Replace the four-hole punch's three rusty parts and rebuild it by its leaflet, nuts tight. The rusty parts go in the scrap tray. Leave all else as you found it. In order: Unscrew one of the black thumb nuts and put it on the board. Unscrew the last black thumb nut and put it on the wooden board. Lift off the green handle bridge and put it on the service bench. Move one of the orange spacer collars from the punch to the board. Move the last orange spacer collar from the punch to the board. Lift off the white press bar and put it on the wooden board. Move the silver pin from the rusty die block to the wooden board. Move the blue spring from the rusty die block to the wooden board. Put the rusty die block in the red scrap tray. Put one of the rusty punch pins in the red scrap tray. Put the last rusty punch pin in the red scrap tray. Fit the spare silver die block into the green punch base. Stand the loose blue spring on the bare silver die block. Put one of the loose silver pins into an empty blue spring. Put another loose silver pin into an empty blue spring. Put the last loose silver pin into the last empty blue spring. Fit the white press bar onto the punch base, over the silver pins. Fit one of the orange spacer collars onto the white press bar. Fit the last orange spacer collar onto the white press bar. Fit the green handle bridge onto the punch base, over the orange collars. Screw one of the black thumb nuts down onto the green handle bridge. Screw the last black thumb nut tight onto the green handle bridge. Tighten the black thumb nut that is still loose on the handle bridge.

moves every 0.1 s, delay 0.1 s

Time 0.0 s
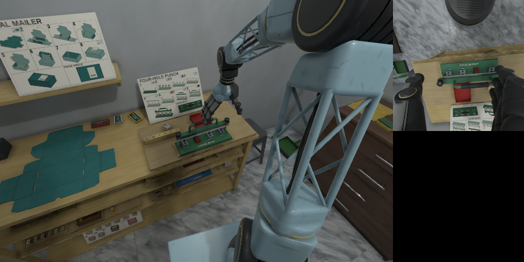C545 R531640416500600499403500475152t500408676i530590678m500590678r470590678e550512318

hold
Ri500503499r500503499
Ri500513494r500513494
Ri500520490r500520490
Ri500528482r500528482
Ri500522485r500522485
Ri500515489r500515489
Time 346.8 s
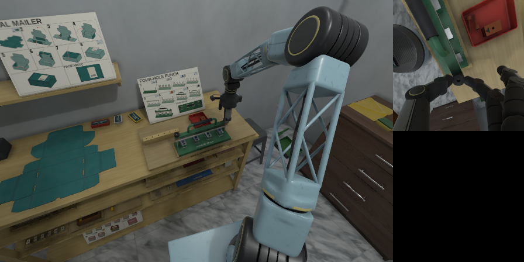C545 R543670444500600500524500597022t500476675i530595676m500521678r470595676e565535351

R499500499499547500500
R500501499500547500500e482496499
R500501499500547500500
R500500500500547500500
R500501500500547500500
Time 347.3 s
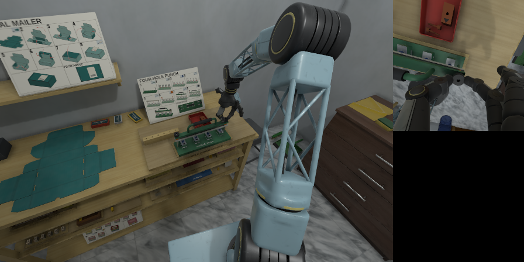C545 R543670444500600500591500542022t500476675i530595676m500521678r470595676e554533351

R500501499500546500500
R500501499500546500500e482498500
R500501500500547500500
R500501500500547500500
R500501500500546500500
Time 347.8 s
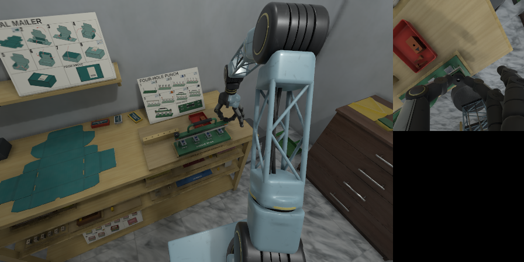C545 R543670444500600500589500455022t500476675i530595676m500521678r470595676e544532351

R500501500500546500500e483500501
R500501500499546500500
R500501500499547500500
R500501500500544500500
R500501500500532500500
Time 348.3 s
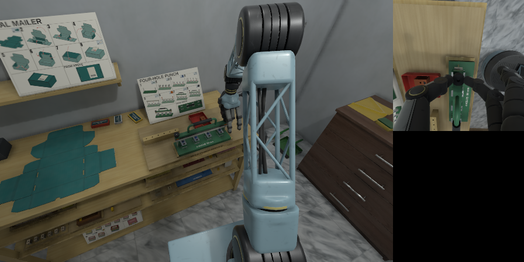C545 R543670444500600500522500402022t500476675i530595676m500521678r470595676e534532352

R500501500500521500500
R500501500500515499500
R501502499500513499500e482504501
R501502499499514500500e469507502
R501502499499514500500e460510503
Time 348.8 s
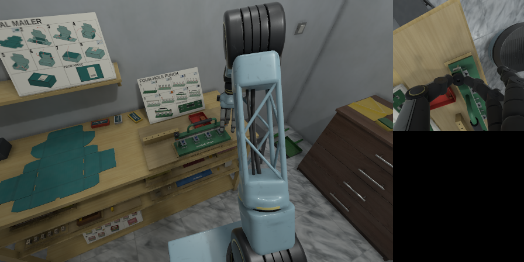C545 R543670444500600500489500401022t500476675i530595676m500521677r470595676e524534352

R501502499500514500500e457512503
R500502499500511499500e466511502
R501502500
hold
hold
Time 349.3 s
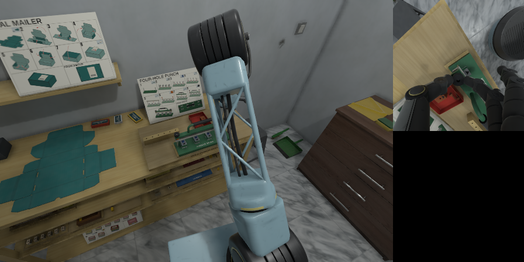C545 R543670444500600500474500404022t500476675i530595676m500521677r470595676e511537353

hold
R501500499t500511496m500485495r500499500e495502500
R502498499t500504499m500495499e492502500
R501499499500497500500t500499500m500501500r500501500e493502500
R501499499500491500500r500501500e497501500
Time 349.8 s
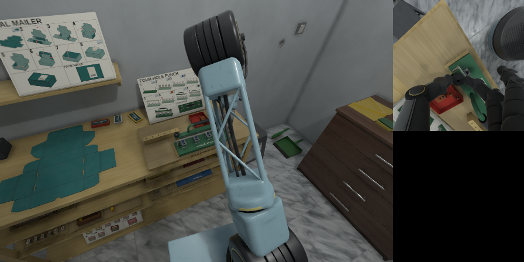C545 R543670444500600500475500403024t500475676i530595676m500522678r470595676e509538353

R501499499500476500500t500499500
R501500500500461500500m500501500
R501500500500455500500t500498500m500503500
R500499500500454500500t500497499
R499499499500454500500
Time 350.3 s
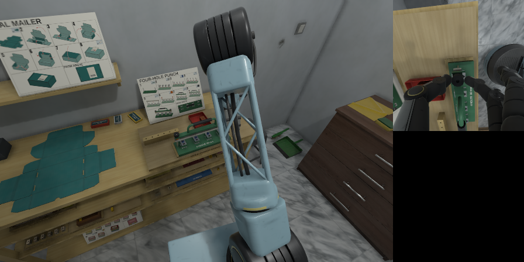C545 R543670444500600500542500409030t500471676i530595676m500525678r470596676e516536352

R499499499500454500500
R500500500500454500500i500513493m500501500r500513493
R500500500500454500500t500500501i500520489m500501500r500517490
R500500500500454501500r500517490
R500499500500454501500i500515490m500501500r500514490
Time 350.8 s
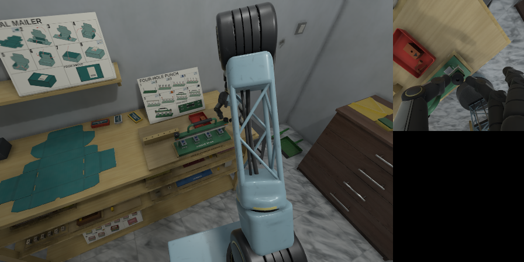C545 R543670444500600500597500475033t500470676i530611667m500526678r470611668e527533352

R500500500500455500500i500512491r500512490
R499500500500455500500i500510492r500510492
R500500500500454500500r500507494
R501499500500454500500
R500500500500455500500
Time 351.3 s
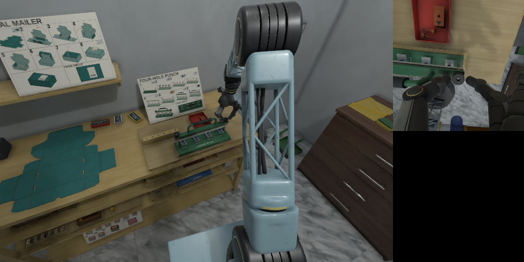C545 R543670444500600500580500559033t500470676i530624658m500527678r470623659e536532351

R500500500500455500500i500501499r500503497
R500500500500454500500
R500499500500454500500
R500499500500455500500
R501500500500455500500e523501500
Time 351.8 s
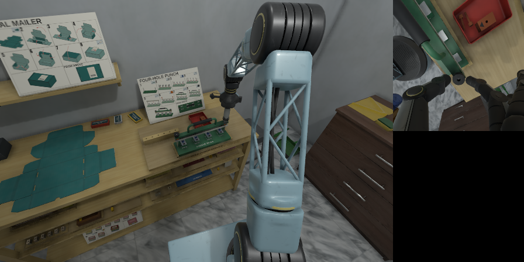C545 R543670444501600500506500600033t500470676i530625657m500527678r470622659e546532351

R501500499500454500500
R501500500500454500500
R499500500500455500500
R499500500500455500500
R500500500500455500500
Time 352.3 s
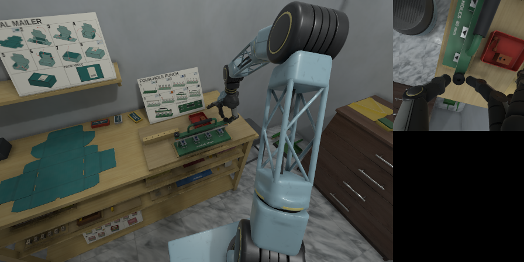C545 R543670444500600500426500568033t500470676i530625657m500527678r470622659e557533351

R500500500500455500500
R500500500500466500500
R500500500500485500500
R500500500
hold
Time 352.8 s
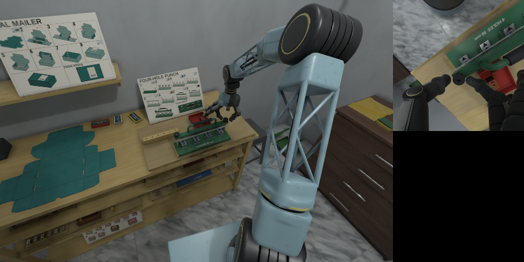C545 R543670444500600500403500525033t500470676i530625657m500527678r470622659e563534351

Rr500502498
Rt500504500m500496500
Rt500505500m500495500
R500500501t500505500m500495500
Rt500505500m500495500
Rt500505500m500501500
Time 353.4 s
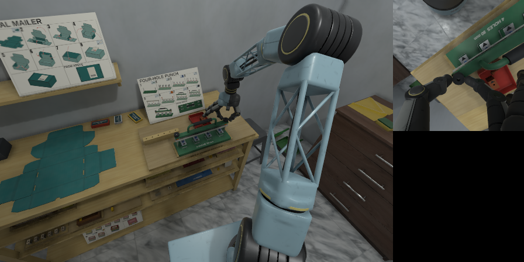C545 R543670444500600500403500526025t500475676i530625657m500524679r470621660e563534351

Rt500502499i500499501m500495498
Rt500505498i500495505m500490497r500500499
Rt500508496i500493506m500483494r500496504
R500500500500502500500t500509497i500493506r500493506
R500500500500505500500i500492506r500493505
R500500500500517500500t500509497i500492506r500493505
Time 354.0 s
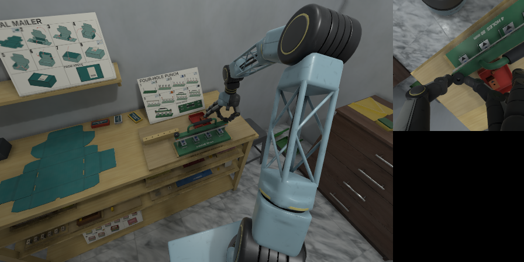C545 R543670444500600500404500529022t500476676i530617663m500522678r470615665e562534351

R500500500500533500500i500492506r500493505
R500500500500543500500i500492505r500493505
R500500500500546501500i500492505
R500500500500546501500i500493504r500498501
R500500500499546500500i500492504r500501499
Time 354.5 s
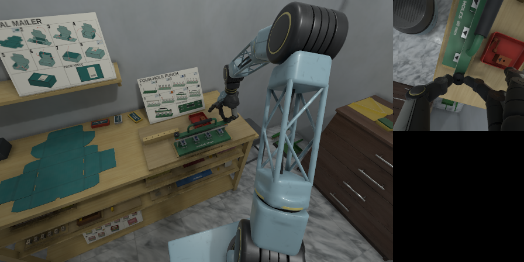C545 R543670444500600500452500588022t500476676i530605671m500522678r470606672e553532351

R500500500499546500500
R500500500500546500500i500494503r500498501e485498499
R500500499500546500500i500494503r500496502
R500501500500546500500
R500501500500545500500r500496502
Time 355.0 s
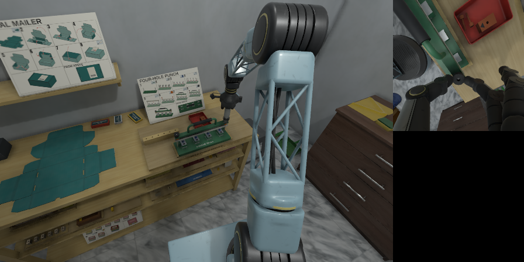C545 R543670444500600500538500593022t500476676i530596676m500522678r470603673e543532351

R500500500500545500500r500496502
R500501500500546500500
R500501500500546500500r500496502
R500501500500546500500
R500501500500546500500
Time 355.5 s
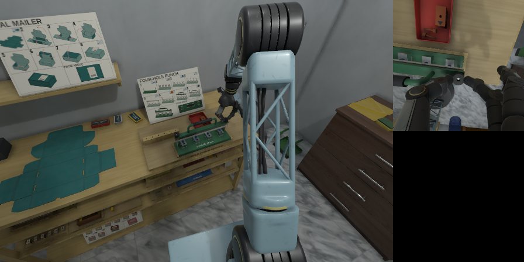C545 R543670444499600500595501530022t500476676i530595676m500522678r470599675e533532351

R501501500500545499500r500498501
R501501500500545499500
R501501500500546500500
R501501500500546500500
R501501500499546500500e483505502
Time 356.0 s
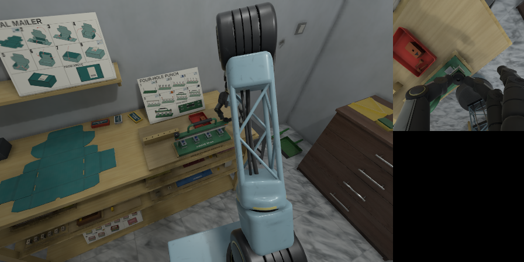C545 R543670444500600500584501445022t500476676i530595676m500521677r470597676e522534352

R501501500499546500500
R501501500500546500500
R501501500500545499500
R501501500500545499500
R501502500500546500500
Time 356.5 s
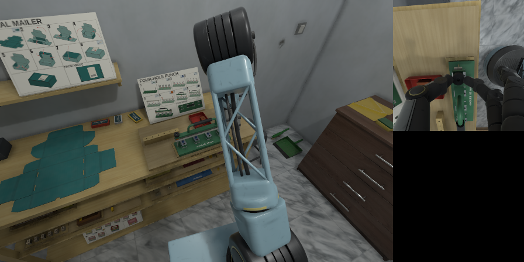C545 R543670444500600500511500401022t500476676i530595676m500521677r470597676e512537352

R501501500500540500500
R501501500499523500500
hold
hold
R500500500500500500500
